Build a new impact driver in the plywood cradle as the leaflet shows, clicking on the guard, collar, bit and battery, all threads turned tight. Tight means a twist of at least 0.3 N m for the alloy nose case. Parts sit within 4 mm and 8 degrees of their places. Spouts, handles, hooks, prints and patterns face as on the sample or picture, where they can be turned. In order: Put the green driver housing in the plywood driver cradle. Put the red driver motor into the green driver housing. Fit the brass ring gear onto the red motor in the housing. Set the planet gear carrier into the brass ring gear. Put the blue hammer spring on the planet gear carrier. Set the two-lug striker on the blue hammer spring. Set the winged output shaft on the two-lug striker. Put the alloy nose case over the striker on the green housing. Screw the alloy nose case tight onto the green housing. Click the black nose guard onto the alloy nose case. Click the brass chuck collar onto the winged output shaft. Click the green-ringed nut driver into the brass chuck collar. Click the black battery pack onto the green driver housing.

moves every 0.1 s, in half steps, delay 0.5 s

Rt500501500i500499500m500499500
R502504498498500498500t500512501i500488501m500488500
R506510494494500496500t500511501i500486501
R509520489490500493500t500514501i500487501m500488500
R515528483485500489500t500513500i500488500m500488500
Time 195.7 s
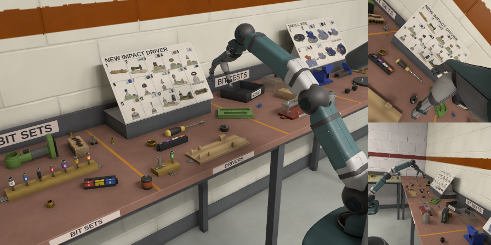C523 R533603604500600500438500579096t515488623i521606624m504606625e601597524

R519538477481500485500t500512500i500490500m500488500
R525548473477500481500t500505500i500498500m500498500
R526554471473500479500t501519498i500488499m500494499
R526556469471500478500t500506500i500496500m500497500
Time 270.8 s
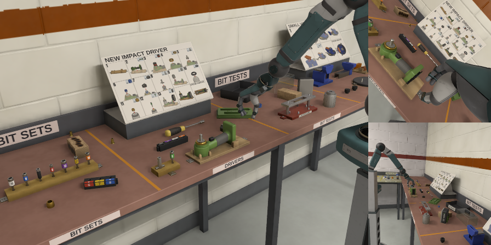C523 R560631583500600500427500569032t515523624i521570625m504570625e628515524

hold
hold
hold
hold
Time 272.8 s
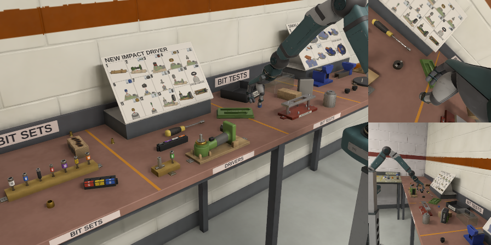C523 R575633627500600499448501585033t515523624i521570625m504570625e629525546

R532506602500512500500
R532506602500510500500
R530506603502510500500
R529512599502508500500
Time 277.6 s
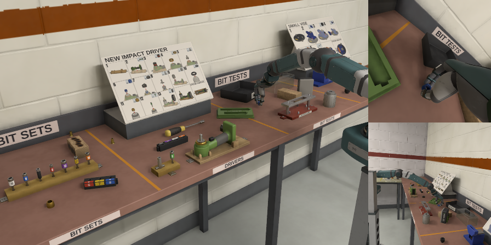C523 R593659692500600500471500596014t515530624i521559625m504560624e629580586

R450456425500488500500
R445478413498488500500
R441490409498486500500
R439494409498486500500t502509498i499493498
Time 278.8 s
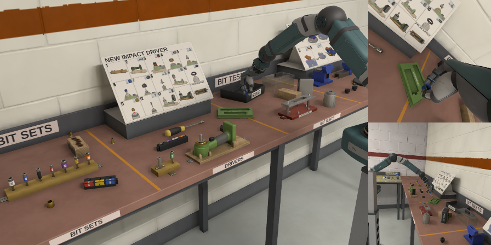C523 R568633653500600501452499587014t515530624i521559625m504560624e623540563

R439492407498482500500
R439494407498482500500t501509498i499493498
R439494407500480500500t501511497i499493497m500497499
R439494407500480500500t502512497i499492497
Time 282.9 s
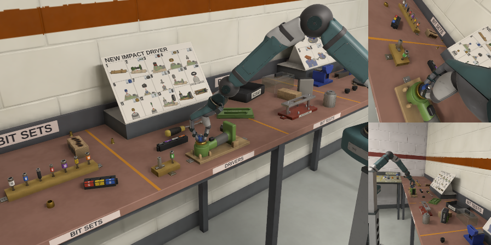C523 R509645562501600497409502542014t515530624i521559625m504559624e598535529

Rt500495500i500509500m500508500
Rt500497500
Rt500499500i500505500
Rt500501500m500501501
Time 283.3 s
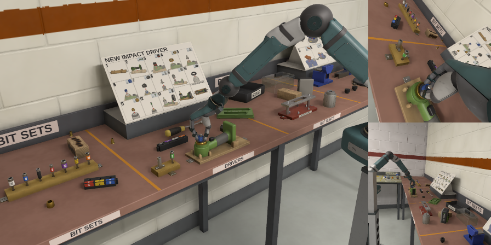C523 R509645562501600497409502542016t515529624i521559625m504560625e598535529

R500496500m500501501
R500486500
R502472502t500488500i500512500m500512500
R506458508500502500500m500512500
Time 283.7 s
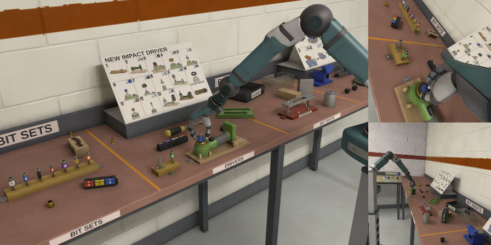C523 R509645562501600497409502542028t515525624i521568625m504567625e598535529

R513452523500504500500
R522452545500508500500
R532462566500512500500
R541480584500516500500
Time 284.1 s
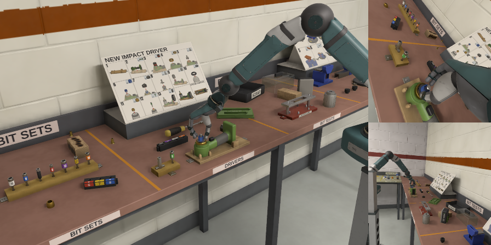C523 R509643562501600497409502542029t515525624i521569625m504569626e599534529

R545494592502518500500
R547498594502518500500
R547500596502518500500
R547500596502516500500
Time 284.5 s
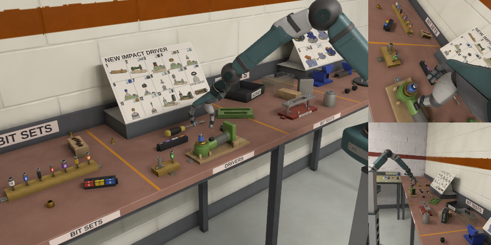C523 R513633570501600497411502546051t515514624i521580625m504580626e604530529

R547500596502516500500
R549500594502516500500
R547508594502516500500
R547520590502516500500
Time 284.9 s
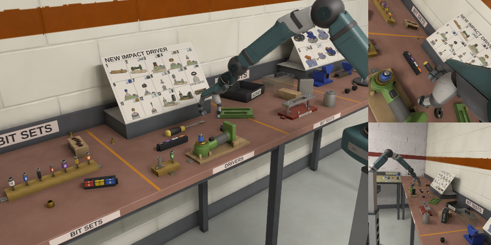C523 R522631589500600498418501558052t515513624i521580625m504580626e608529535

R538540574502512500500
R525564549502508500500
R513572523
R507564510
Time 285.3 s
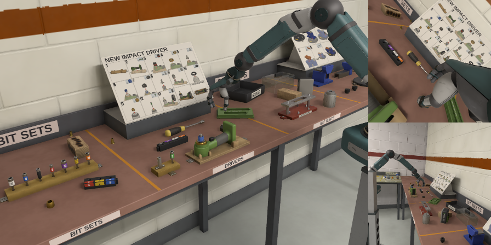C523 R532631609500600499426501568052t515513624i521580625m504580626e611531542

R502550502
R502532500
R500518500
hold
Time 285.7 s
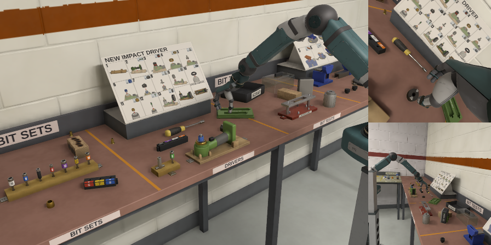C523 R539642623500600499432501573052t515513624i521580625m504580626e611538551

hold
hold
hold
R500510498
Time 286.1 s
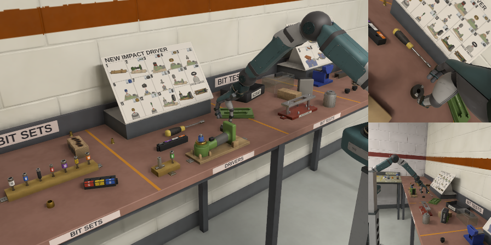C523 R539652623500600500432500573052t515513624i521580625m504580626e608543555

R498520498
R498530500
R498536500
R498534500
R500528498t500506500i500495500m500495500
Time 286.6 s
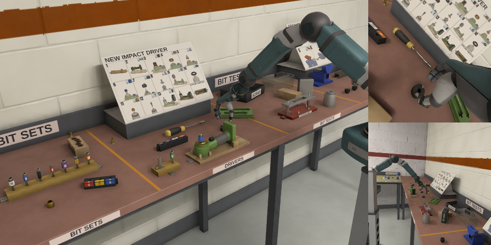C523 R539652623500600500432500573052t515513624i521580625m504580626e608543555

R500520498
R500512500t500506500i500495500m500495500
Rt500504500i500495500m500495500
Rt500504500i500495500m500495500
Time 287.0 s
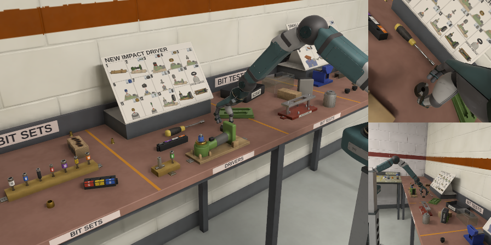C523 R539658623500600500432500573052t515513624i521580625m504580626e606547557

Ri500495500m500495500
Rt501500500i500495500m500494500
Rt500503500i500499500m500499500
Rt501509499i500497499m500499499
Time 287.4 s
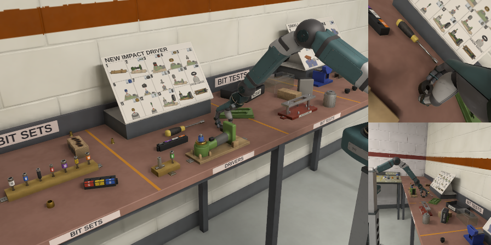C523 R539663623500600500432500573042t515519624i521576625m504575625e605550558

Rt501515497i500494498m501498498
Ri500493498
Rt500513497i500491498m500494498
R500498500
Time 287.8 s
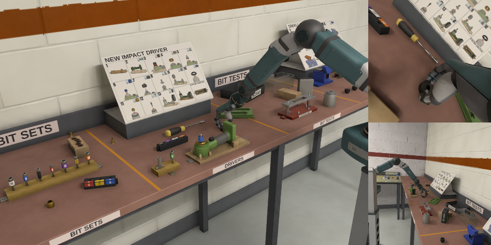C523 R539663623500600500432500573036t515520625i521571626m504570626e605550558

R500494500i499490498
R500486500
R500476500
R500462500
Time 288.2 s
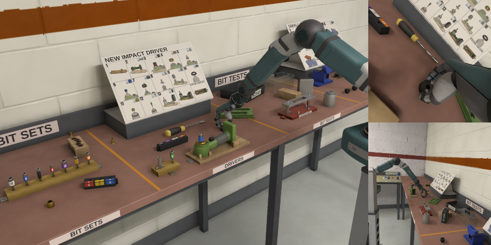C523 R539663623500600500432500573034t516523624i521571625m504571625e605550558

R500446500
R500428500
R498412496
R493406484500498500500
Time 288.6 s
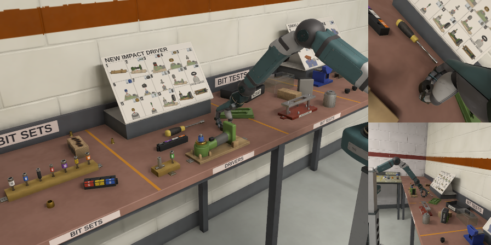C523 R539662623500600500432500573033t515522624i521570625m503570625e605549558

R484410467500494500500
R471434439500488500500
R462462418500484500500
R455484408500482500500
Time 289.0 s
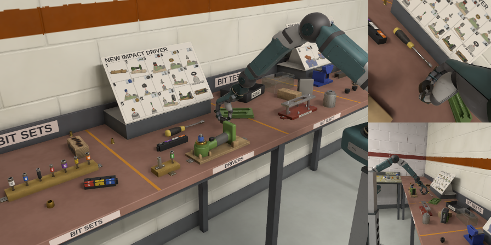C523 R539651623500600500432500573033t515522624i521570625m503570625e608543554

R451496402500482500500
R451502400498482500500
R453500400498482500500
R453502402500480500500
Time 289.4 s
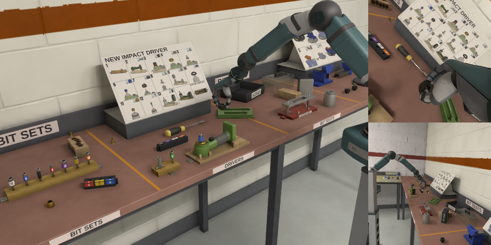C523 R535632616500600500428500570033t515522624i521570625m503570625e612533546

R453502402500480500500
R455500408500482500500
R459500416500484500500
R466502430498486500500
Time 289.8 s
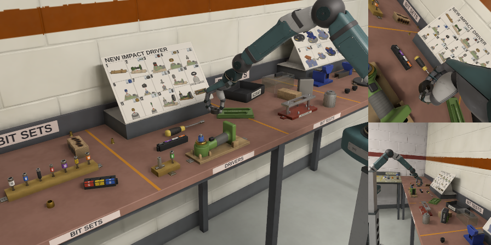C523 R525631595500600500420500559033t515522624i521570625m503570625e610529537

R473506445498490500500
R482508465500494500500
R491508480500496500500
hold
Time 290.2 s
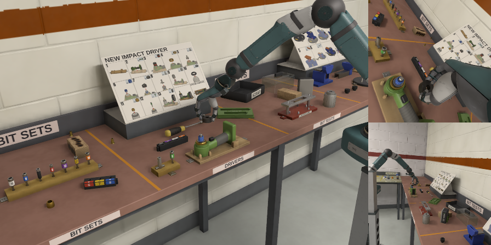C523 R516631575500600500412500547033t515522624i521570625m503570625e607528530

hold
hold
R500506500
R500512500498502502500
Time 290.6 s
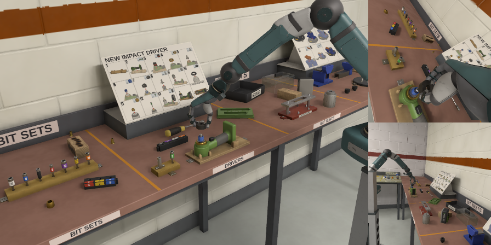C523 R510632563500600500408500540033t515522624i521570625m503570625e604529527

R500516500
R500516500
R500514498500502502500
R500510498
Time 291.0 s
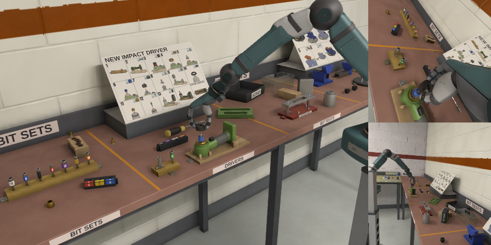C523 R510633562500600500408500539033t515522624i521570625m503570625e604529526

R502510500
R502510500
R500510500
R500510500
